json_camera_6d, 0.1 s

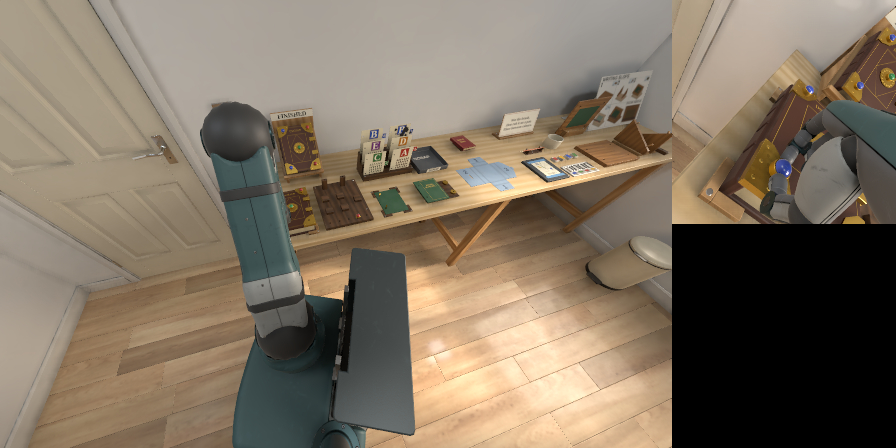R -219 7 904, -1 58 81, -24 -79 56, 6, tips 18 31 107, 18 61 108, 6 45 63. Base. Head -82 52. Camera 774, 0 -62 -79
{"arm": {"position": [-0.219, 0.007, 0.904], "rotation": [-0.971, 0.189, -0.149, -0.240, -0.792, 0.561], "gripper": 0.006, "thumb": [0.018, 0.031, 0.107], "index": [0.018, 0.061, 0.108], "middle": [0.006, 0.045, 0.063]}, "base": [0.000, 0.000, 0.000], "head": [-1.430, 0.906]}

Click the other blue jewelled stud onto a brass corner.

{"arm": {"position": [-0.220, 0.006, 0.905], "rotation": [-0.970, 0.189, -0.150, -0.241, -0.792, 0.561], "gripper": 0.000, "thumb": [0.020, 0.052, 0.095], "index": [0.023, 0.040, 0.094], "middle": [0.006, 0.045, 0.063]}, "base": [0.000, 0.000, 0.000], "head": [-1.428, 0.906]}
